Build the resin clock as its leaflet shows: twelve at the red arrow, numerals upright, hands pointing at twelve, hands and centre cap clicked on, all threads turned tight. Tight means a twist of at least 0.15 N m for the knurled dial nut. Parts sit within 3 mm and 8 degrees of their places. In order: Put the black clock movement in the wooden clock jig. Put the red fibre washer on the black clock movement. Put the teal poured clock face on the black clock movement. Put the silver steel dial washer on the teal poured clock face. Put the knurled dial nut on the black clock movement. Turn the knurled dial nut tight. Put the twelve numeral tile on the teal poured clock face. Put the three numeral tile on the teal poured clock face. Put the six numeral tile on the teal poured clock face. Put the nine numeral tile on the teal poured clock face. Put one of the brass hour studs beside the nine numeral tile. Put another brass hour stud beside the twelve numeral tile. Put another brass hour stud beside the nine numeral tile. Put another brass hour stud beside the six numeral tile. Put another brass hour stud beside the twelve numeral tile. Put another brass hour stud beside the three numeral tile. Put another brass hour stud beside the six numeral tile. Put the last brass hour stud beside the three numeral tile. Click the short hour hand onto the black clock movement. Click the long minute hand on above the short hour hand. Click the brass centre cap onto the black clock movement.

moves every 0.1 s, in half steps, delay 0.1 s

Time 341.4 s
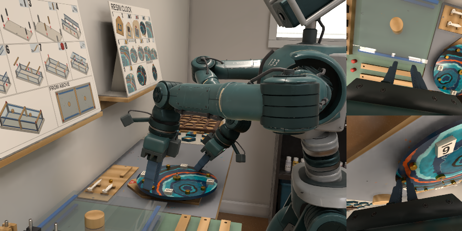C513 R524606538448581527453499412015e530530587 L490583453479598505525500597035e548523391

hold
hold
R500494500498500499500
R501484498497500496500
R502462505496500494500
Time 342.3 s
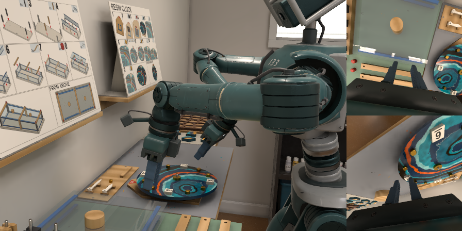C513 R525595542454585524452499412024e533522597 L490583453479598505525500597035e548523391

R518478621491502482500
R518478621491502482500
R517480618491502482500
R517480618491502482500
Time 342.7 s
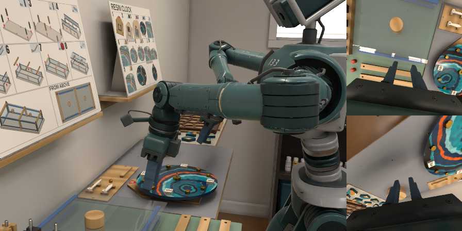C513 R529590567465592518452499413024e553516628 L490583453479598505525500597035e548523391

R517478620491504482500
R517480611492502485500
R515484597494502486500
R510490570496502489500
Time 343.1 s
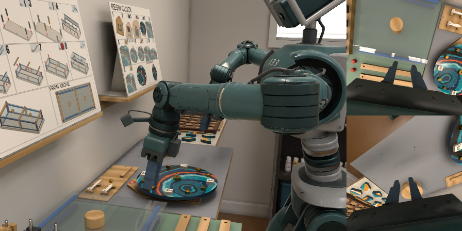C513 R533585591477597512450499413024e584517647 L490583453479598505525500597035e548523391

R506500543499502493500
R503504521500500496500
hold
R499500502
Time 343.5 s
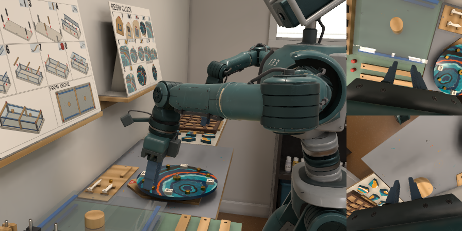C513 R535584602483598510450500414024e596520650 L490583453479598505525500597035e548523391

hold
hold
B495500500
B482500500
B466500500
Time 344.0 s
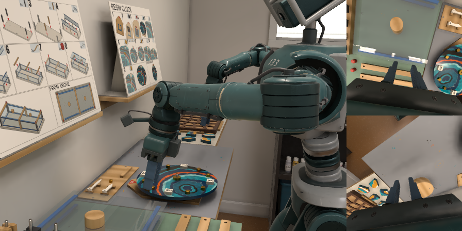C513 R535585602483598510450500414024e596520650 L490583453480598505525500597035e548523391

B454500500
B453500501
B462500501
B477500500
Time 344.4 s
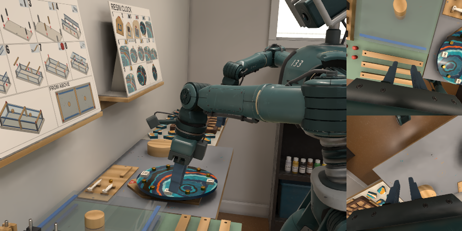C513 R552584598483598510450500414024e612520646 L507583449479598505525500597035e565523387

hold
hold
hold
hold
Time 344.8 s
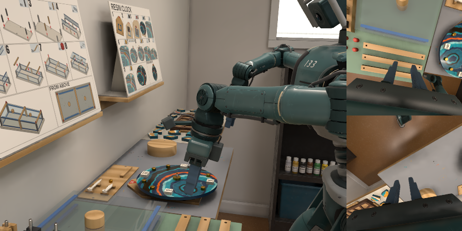C513 R557584596483598510450500414024e618520644 L513583447479598505525500597035e571523386

hold
hold
hold
L495488506
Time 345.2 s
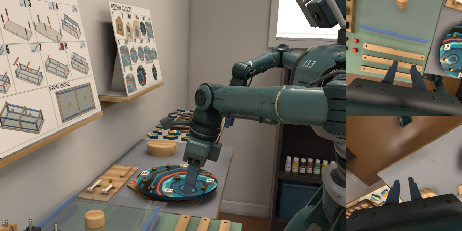C513 R557584596483598510450500414024e618520644 L512583447479598505525500597035e570523386

L486480515500500500489
L459490538501500503500e447482530
L433512563500500504500e417472550
L417534582503500508500e405472567
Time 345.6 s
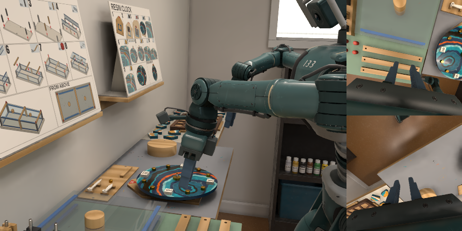C513 R557584596483598510450500414024e618520644 L507581453478597505525500597024e560518392

L407544588503498513500
L405552589503498513500
L404552591505500513500
L403552593504500515500e424516599
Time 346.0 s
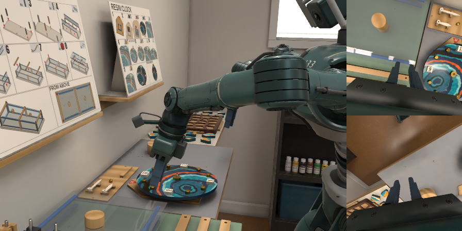C513 R557584596483598510450500414024e618520644 L487590472472596506524501597024e540517411

L403550593504498515500e432522605
L401546592505498513500e442532608
L400538589503500513500e451542612
L404524582502500510500e463540611
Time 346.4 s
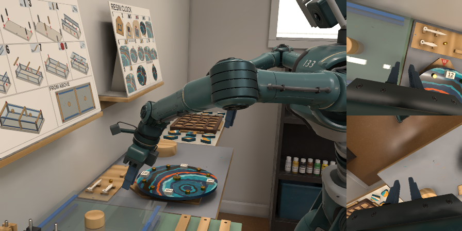C513 R557584596483598510450500414024e618520644 L469599489464593508523500597024e530522428

L414516571501500507500e475536604
L441516547
L470520521
L487514505
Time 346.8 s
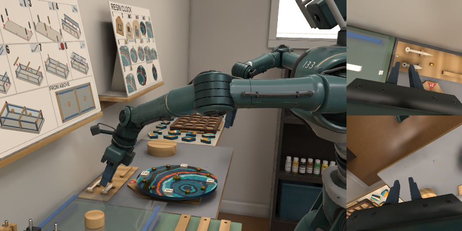C513 R557585596483598510450500414024e618520644 L452605505460591509523500597024e525531450

hold
hold
hold
hold
hold
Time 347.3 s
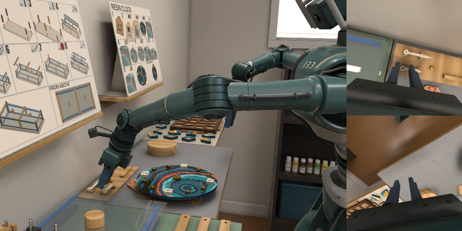C513 R557584596483598510450500414024e618520644 L451606505460591509523500597024e525531451

hold
L498498499
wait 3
L500508500
L502516501499500502500
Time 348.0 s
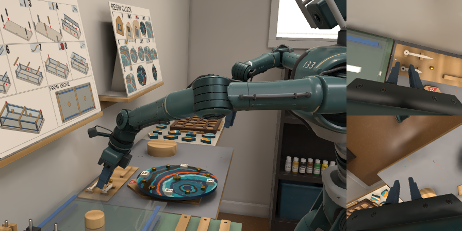C513 R557584596483598510450500414024e618520644 L451606505460591509523500597024e525531451

L502522501
L503520499
L501512498
hold
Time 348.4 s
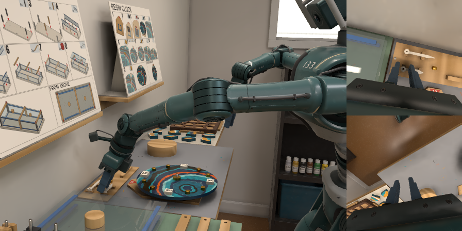C513 R557584596483598510450500414024e618520644 L451609505459591509523501597024e525533451

L500502500500500500476
hold
hold
hold
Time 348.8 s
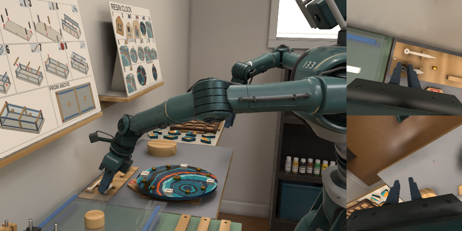C513 R557584596483598510450500414024e618520644 L451609505459591509523501597013e525533451

hold
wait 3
L503490499
L513478502500498500500
L542468510500492500500
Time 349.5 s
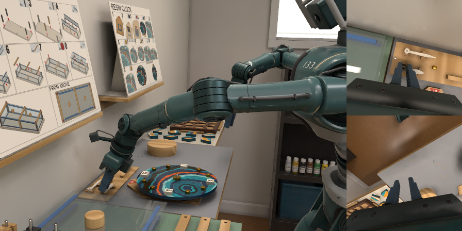C513 R557585596483598510450500414024e618520644 L452608505459591509523501597013e525533451

L575470519501486498500
L601470526501482498500
L614472527501476498500
L596478523498456499500
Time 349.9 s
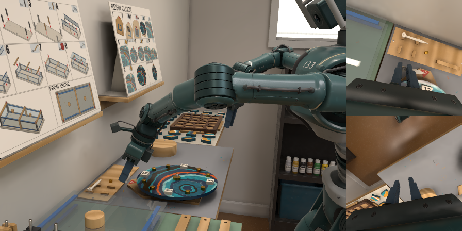C513 R557584596483598510450500414024e618520644 L469602509458591505512500599013e525524446

L573486516499434497500
L560490514499424497500e496488554
L557490510498420499500
L556488512498422499500
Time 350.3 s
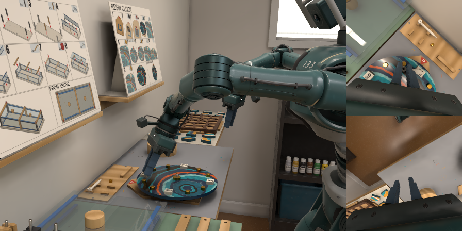C513 R557584596483598510450500414024e618520644 L486598512462591483459500591013e525520455

L558490513500420500500
L558490513500420500500
L558490513498422499500
L554490513498430499500
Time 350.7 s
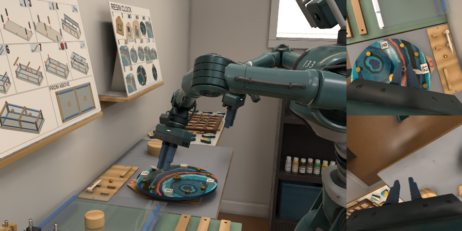C513 R557585596483598510450500414024e618520644 L497596514475591467420499560013e525521463

L545494513500440500500
L530500508500460500500
L518506504500478500500
L508506502500490500500
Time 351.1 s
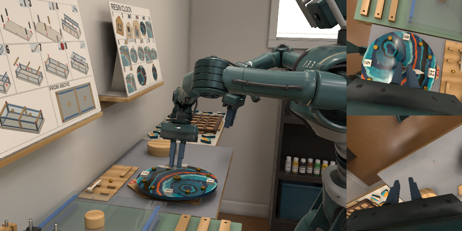C513 R557584596483598510450500414024e618520644 L506596517489591460403499525013e525523469

hold
hold
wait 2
L500502500
L500506500499498502500
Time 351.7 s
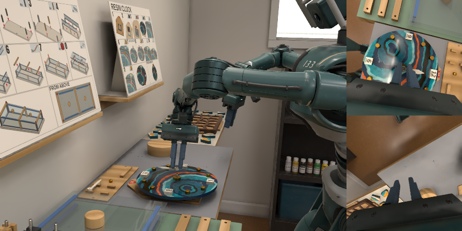C513 R557584596483598510450500414024e618520644 L506596517490591460403499523013e526523469

L500510500
L502512501500500500500
L502512501
L500512500
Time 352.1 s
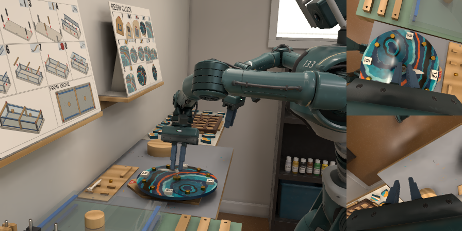C513 R557584596483598510450500414024e618520644 L506598517490591459403499523013e526524470

L500512500
L500512500
L500512500
hold
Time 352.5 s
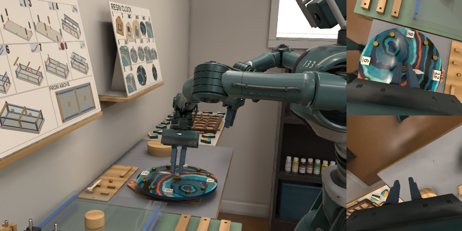C513 R557584596483598510450500414024e618520644 L506601517490591459403499523013e526526470

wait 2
L500506500
L500512500
L500516500
L501520498
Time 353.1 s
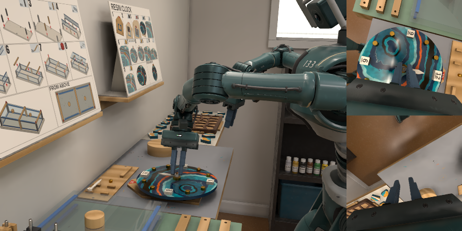C513 R557584596483598510450500414024e618520644 L506602517489591459403499523013e526527471

hold
hold
L501512498
L501504498
L501500498
